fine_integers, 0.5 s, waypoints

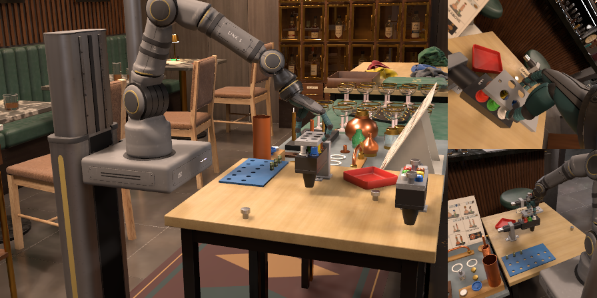R 525 44 149, 0 0 -100, 100 -1 0, 54, tips 13 4 105, 20 71 105, 6 71 105. Base. Camera 857 -1341 488, -38 89 -25, 92 38 -3
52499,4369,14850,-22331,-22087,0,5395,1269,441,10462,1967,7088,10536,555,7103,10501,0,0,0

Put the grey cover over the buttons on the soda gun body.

51756,6644,13835,-22186,-22131,8,3949,1292,1211,10467,1970,6691,10531,550,6719,10476,2,2,1
